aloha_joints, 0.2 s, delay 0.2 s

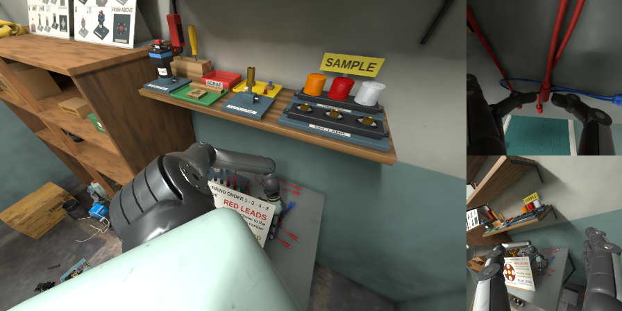R joints -16 51 52 142 -53 29 -165, 409 -222 575, 51 86 -7, 80 -50 -34, 126, tips 0 -75 145, 23 74 147, 0 74 147, -23 74 147. L joints 30 54 -55 82 -59 -3 -62, 466 290 17, 5 -43 -90, 95 31 -9, 21, tips 0 20 129, 23 -102 129, 0 -19 131, -23 -102 129. Torso joints 938. Base. Head 61 43. Camera 94 72 810, 35 64 -68, 88 -48 0
[0.529, 0.944, -0.955, 1.428, -1.026, -0.049, -1.074, 0.16, 0.000, 0.020, 0.129, 0.023, -0.102, 0.129, 0.000, -0.019, 0.131, -0.023, -0.102, 0.129, -0.273, 0.889, 0.899, 2.480, -0.932, 0.511, -2.884, 1.00, 0.000, -0.075, 0.145, 0.023, 0.074, 0.147, 0.000, 0.074, 0.147, -0.023, 0.074, 0.147, 0.938, 0.000, 0.000, 0.000, 1.067, 0.752]

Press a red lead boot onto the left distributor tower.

[0.529, 0.929, -0.963, 1.403, -1.018, -0.048, -1.088, 0.16, 0.000, 0.019, 0.129, 0.023, -0.102, 0.129, 0.000, -0.018, 0.131, -0.023, -0.102, 0.130, -0.273, 0.889, 0.900, 2.480, -0.932, 0.511, -2.884, 1.00, 0.000, -0.075, 0.145, 0.023, 0.074, 0.147, 0.000, 0.074, 0.147, -0.023, 0.074, 0.147, 0.938, 0.000, 0.000, 0.000, 1.065, 0.751]
